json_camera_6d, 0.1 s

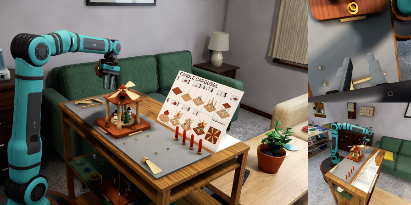R -262 -88 1620, -11 99 1, -72 -8 -69, 28. Base. Camera 675, 4 -93 -36
{"arm": {"position": [-0.262, -0.088, 1.620], "rotation": [0.683, 0.084, -0.726, -0.721, -0.078, -0.688], "gripper": 0.028}, "base": [0.000, 0.000, 0.000]}

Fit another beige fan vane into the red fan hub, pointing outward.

{"arm": {"position": [-0.285, -0.079, 1.687], "rotation": [0.687, 0.075, -0.723, -0.716, -0.105, -0.690], "gripper": 0.028}, "base": [0.000, 0.000, 0.000]}
